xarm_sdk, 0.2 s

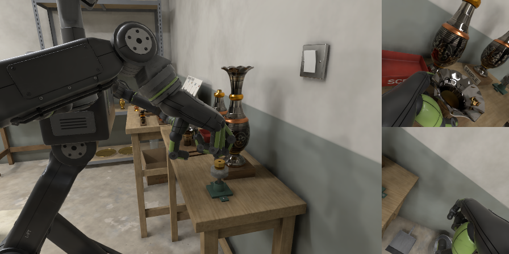R 285 -410 241, 0 0 -100, 99 -17 0, 26, tips 17 18 106, 16 76 108, 6 44 74, -10 40 66, -21 39 59. L 405 259 44, -16 -87 -47, -99 17 1, 56, tips 15 -11 124, 24 -82 125, 7 -82 125, -10 -40 66, -21 -39 60. Base. Camera 178 -793 429, 22 93 -30, 97 -23 -2
right.set_servo_cartesian([284.6, -409.9, 241.1, 179.9, -0.2, 80.5])
right.set_gripper_position(235)
right.move_thumb(16.5, 18.2, 106.2)
right.move_index(16.4, 75.7, 107.8)
right.move_middle(6.2, 43.7, 74.2)
right.move_ring(-9.6, 40.0, 65.7)
right.move_little(-21.1, 39.3, 59.2)
left.set_servo_cartesian([405.3, 259.0, 43.5, 179.0, -61.9, -99.1])
left.set_gripper_position(495)
left.move_thumb(14.7, -11.3, 124.3)
left.move_index(24.1, -82.1, 125.0)
left.move_middle(6.7, -82.2, 125.3)
left.move_ring(-10.0, -40.4, 66.3)
left.move_little(-21.0, -38.7, 59.9)
base.move(0.0, 0.0, 0.0)

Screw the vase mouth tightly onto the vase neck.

right.set_servo_cartesian([284.4, -409.9, 241.0, 179.9, -0.2, 80.5])
right.set_gripper_position(233)
right.move_thumb(16.5, 18.1, 106.2)
right.move_index(16.4, 75.8, 107.8)
right.move_middle(6.2, 43.8, 73.5)
right.move_ring(-9.6, 39.9, 65.6)
right.move_little(-21.3, 39.3, 58.7)
left.set_servo_cartesian([405.2, 259.5, 43.6, 179.8, -61.8, -99.8])
left.set_gripper_position(497)
left.move_thumb(14.6, -11.4, 124.3)
left.move_index(24.1, -82.3, 125.0)
left.move_middle(6.7, -82.1, 125.2)
left.move_ring(-10.1, -40.5, 66.4)
left.move_little(-20.7, -38.7, 59.8)
base.move(0.1, -0.1, 0.0)
